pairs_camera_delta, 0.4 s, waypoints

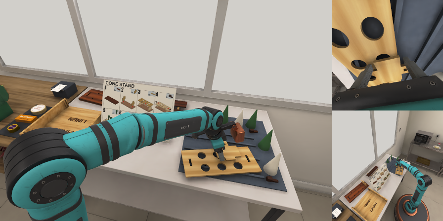R 252 193 832, 34 73 60, -8 -61 79, 82. Camera 700, 1 -79 -61

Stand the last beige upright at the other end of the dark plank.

position x=+5 y=-18 z=-5 rotation rx=-2.8 ry=+7.9 rz=+8.0
